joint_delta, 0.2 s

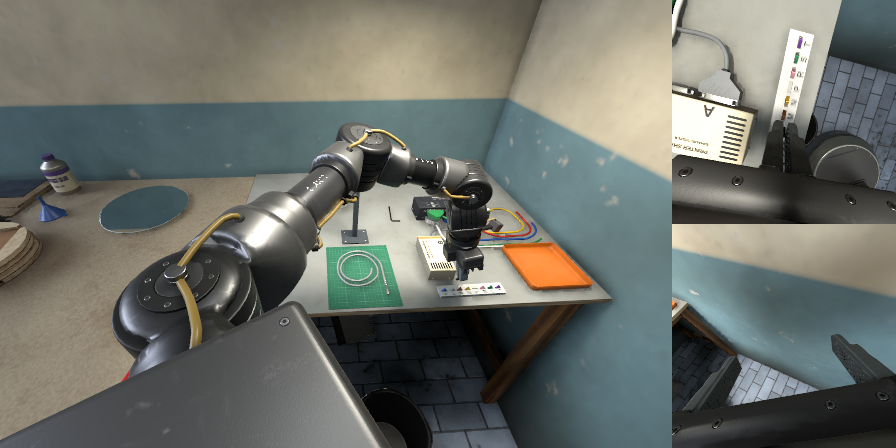R joints 8 106 13 135 -60 -13 -48, 476 -465 370, 78 -1 -63, 7 -99 10, 110. L joints 91 37 -107 76 -60 2 -78, 646 324 72, 21 -12 -97, -47 -88 1, 4. Torso joints 773. Base. Head 58 38. Camera 96 73 641, 41 67 -62, 85 -53 0

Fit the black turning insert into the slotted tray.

R500501501500500501501500 L489406479349499555462496 B500500500
